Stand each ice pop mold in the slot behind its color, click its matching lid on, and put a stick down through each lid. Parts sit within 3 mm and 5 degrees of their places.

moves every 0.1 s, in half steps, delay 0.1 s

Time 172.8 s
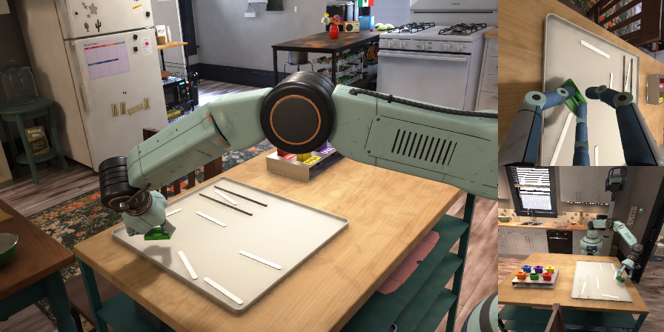C524 R440627460501575566588468535020t500481646i515508645m485510647e517547397

hold
B500499500
B500496500
B500491500
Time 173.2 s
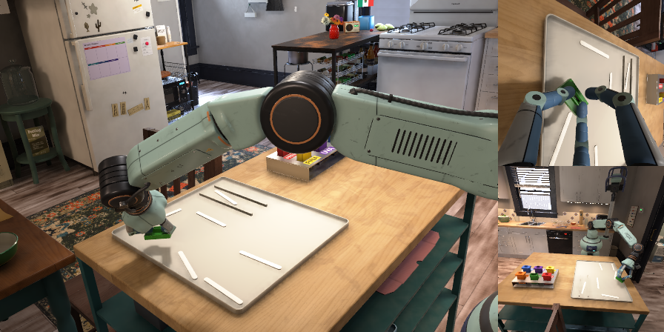C524 R440627460501575566588468535019t500481646i514508645m485510646e517547397

B500485500
B500479500
B500474501
B501470501
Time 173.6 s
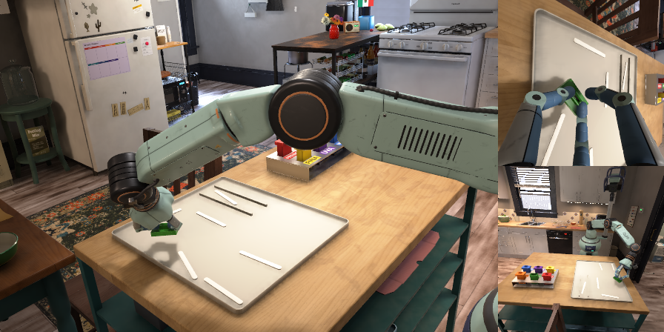C524 R444627464501575567588468535019t500481646i514508645m485510646e521547402

B501467500
B500465500
B500466501
B500466501
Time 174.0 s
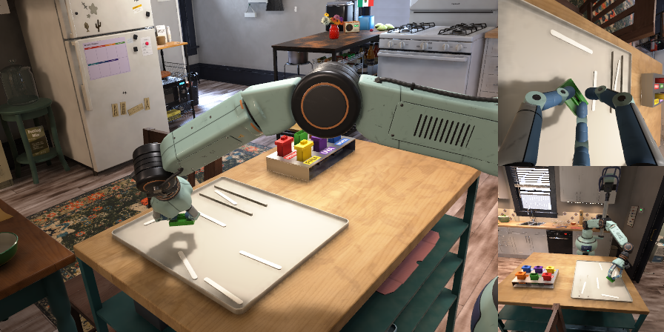C524 R454627475500575566588468535019t500481646i514508645m485510646e530547412

Rm501496499 B501468500
B501471500
B500476501
B500482501
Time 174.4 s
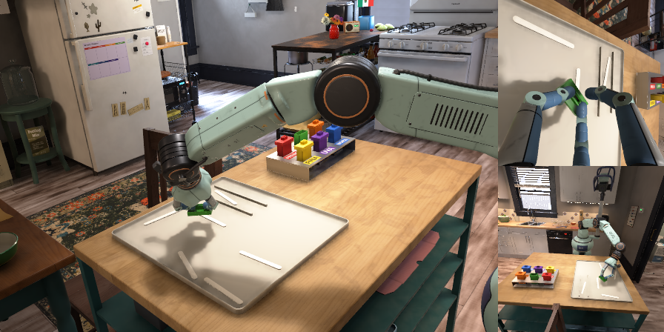C524 R463627486500575566588468535019t500481646i514508645m485510646e539547423

B500488500
B500494500
hold
Rm503497499
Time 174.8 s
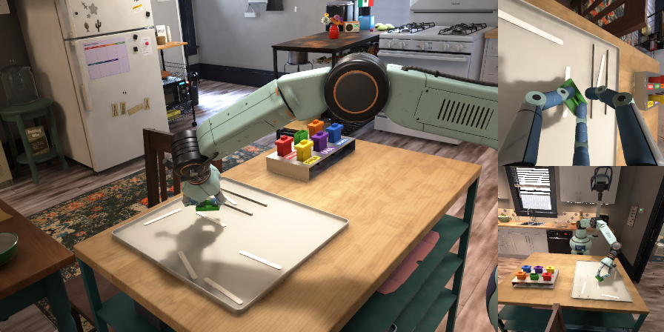C524 R467627490500575566588468535020t500481646i514508645m484510646e543547427

hold
hold
R502496504
R514474520502496501500
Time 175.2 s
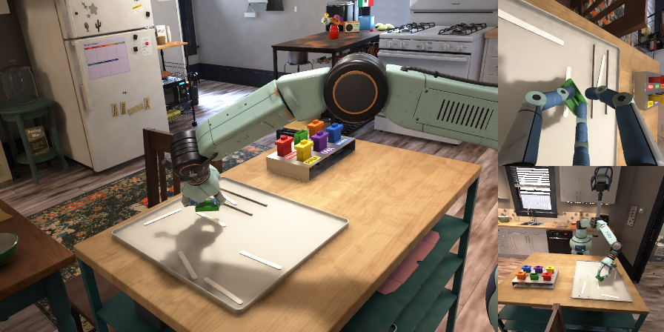C524 R466627489500575566588468535019t500481646i514508645m485510647e543547427

R529450541506492501500
R549448563507488500500
R559458581509484501500
R564470589509480501500
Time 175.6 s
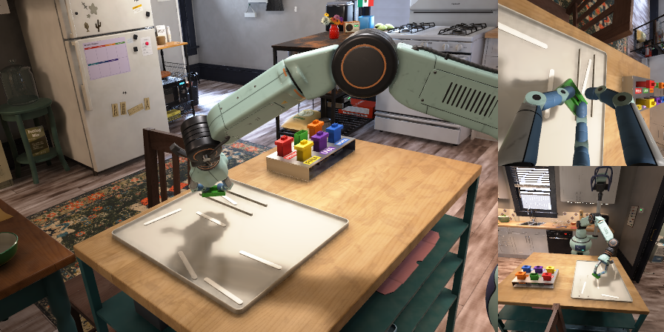C524 R472619498496572569586467539019t500481646i514508645m485510647e548535430

R567476591506476501500
R567480591505472503500
R569480592504470505500
R569482592501470505500
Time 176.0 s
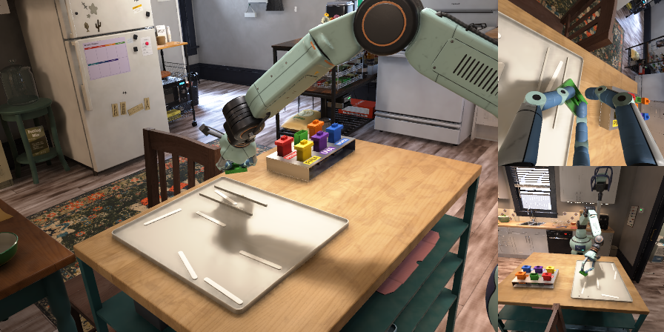C524 R486613517482568571578466552019t500481646i514508645m485510647e560521440

R569482592499470506500
R567482591497468505500
R570480594497468505500
R570480594497470505500
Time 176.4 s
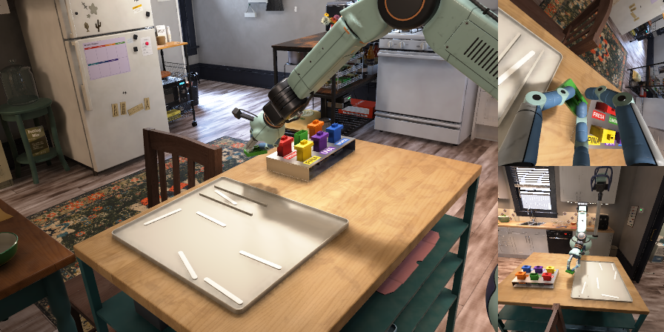C524 R500609537464567565566469569019t500481646i514508645m485510647e574514451

R568482593496470502500
R565482591497470501500
R565482591497474498500
R565484591500476496500
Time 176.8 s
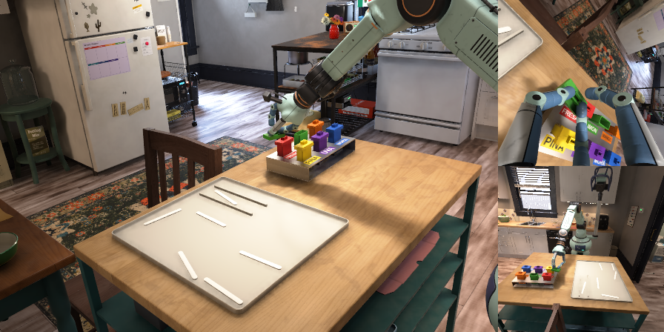C524 R515605557449568553549472583019t500481646i514508645m485510647e586515463

R565490591502478492500
R564502589503482490500
R561518585505486491500
R542534562503490495500
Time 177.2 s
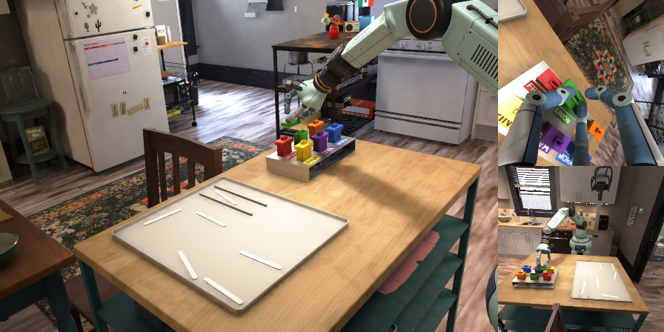C524 R529603576445571545533470589019t500481646i514508645m485510647e595525475

R524540535500494496500
R511530516
R505514508
R501506503
